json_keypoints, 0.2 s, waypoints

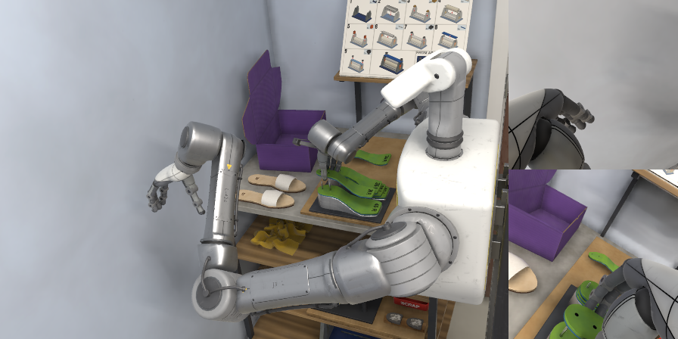R 459 -476 150, 13 -1 -99, -3 -100 1, 34, tips 15 26 133, 25 76 135, 7 75 135, -11 74 131. L 674 35 354, 0 0 -100, -100 0 0, 104, tips 9 10 133, 25 -112 135, 6 -113 135, -11 -113 131. Base. Camera -33 951 1119, 40 -75 -52, -91 -38 -14
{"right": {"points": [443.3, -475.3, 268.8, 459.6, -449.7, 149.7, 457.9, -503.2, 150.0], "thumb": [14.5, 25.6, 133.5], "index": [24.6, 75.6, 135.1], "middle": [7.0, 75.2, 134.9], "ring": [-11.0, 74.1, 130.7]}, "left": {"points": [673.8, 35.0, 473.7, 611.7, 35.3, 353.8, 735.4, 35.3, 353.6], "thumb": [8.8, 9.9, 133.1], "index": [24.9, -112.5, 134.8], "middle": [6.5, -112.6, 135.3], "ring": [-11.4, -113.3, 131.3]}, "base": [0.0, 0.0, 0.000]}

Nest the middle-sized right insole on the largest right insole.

{"right": {"points": [443.0, -473.1, 256.5, 458.5, -456.9, 137.0, 458.1, -495.8, 138.0], "thumb": [10.5, 41.6, 129.5], "index": [23.7, 66.4, 133.1], "middle": [6.8, 70.2, 133.2], "ring": [-11.0, 72.9, 130.4]}, "left": {"points": [673.6, 35.1, 473.7, 611.6, 35.3, 353.8, 735.3, 35.3, 353.7]}, "base": [-0.1, -0.1, 0.000]}
